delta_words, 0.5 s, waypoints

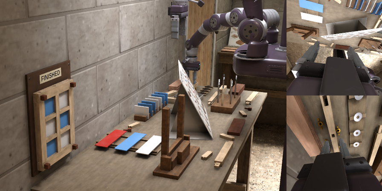R 290 649 2594, 1 100 -1, 92 -1 -39, 34. L 153 269 1901, 0 100 0, 38 0 93, 94. Base. Camera 710, 0 27 96, 100 -1 0

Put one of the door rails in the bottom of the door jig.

R left 1 down 29 away 1 L right 0 tipaway 0 B500500500
